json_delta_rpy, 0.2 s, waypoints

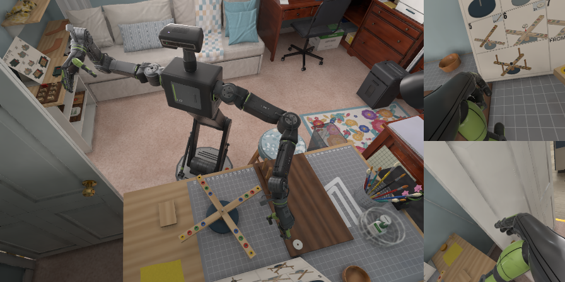R 372 -335 1386, 40 77 -49, 84 -52 -13, 96, tips 15 -12 123, 21 106 124, 4 106 125, -13 107 122, -28 104 102. L 503 616 941, 29 -13 -95, -52 -85 -4, 33, tips 15 -14 109, 15 -80 111, 6 -44 74, -10 -40 66, -21 -39 59. Base. Camera 854 493 1970, -54 -26 -80, -39 92 -3

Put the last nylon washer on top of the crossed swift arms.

{"right": {"position": {"x": 0.2, "y": -0.1, "z": -0.1}}, "left": {"position": {"x": -6.8, "y": 38.3, "z": -7.0}, "rotation": {"roll": -1.7, "pitch": -2.4, "yaw": 17.3}, "thumb": {"thumb_x": -0.3, "thumb_y": 0.4, "thumb_z": 0.3}, "index": {"index_x": 0.0, "index_y": 0.0, "index_z": -0.1}, "middle": {"middle_x": 0.0, "middle_y": 0.0, "middle_z": 0.1}, "ring": {"ring_x": -0.1, "ring_y": 0.1, "ring_z": -1.2}, "little": {"little_x": 0.2, "little_y": 0.0, "little_z": 0.1}}, "base": {"forward": 0.6, "left": 0.1, "turn_left": 0.0}}
